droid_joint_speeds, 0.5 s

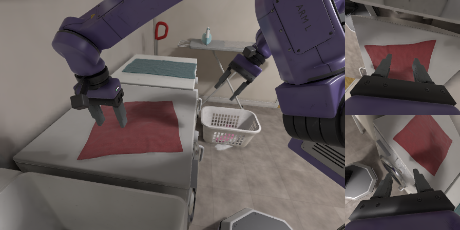R joints 136 1 64 105 126 32 -51, 373 190 1015, 10 56 -82, 81 43 39, 58. L joints 151 15 -54 94 46 -75 -80, 372 583 1000, 7 -13 -99, 56 82 -7, 57. Torso joints 708. Camera -38 596 1289, 74 -36 -57, -42 -91 3

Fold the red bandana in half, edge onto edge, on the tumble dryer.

[-0.12, -0.10, 0.00, 0.00, -0.44, -0.27, 0.80, 0.39, -0.07, 0.14, 0.03, -0.15, 0.01, -0.01, -0.16, 0.39, -0.001]
